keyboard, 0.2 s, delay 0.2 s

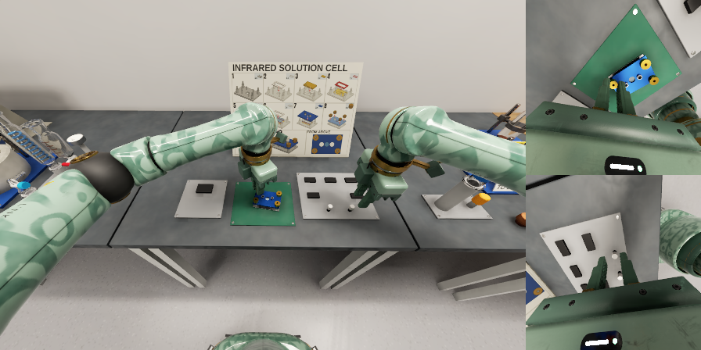R 254 393 266, 0 100 1, -1 1 -100, 24. L -13 416 315, 1 100 0, 51 -1 -86, 13. Base. Head 1 49. Camera 461, 0 75 66, 100 0 0

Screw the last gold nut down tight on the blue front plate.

L> r2 e6 z10
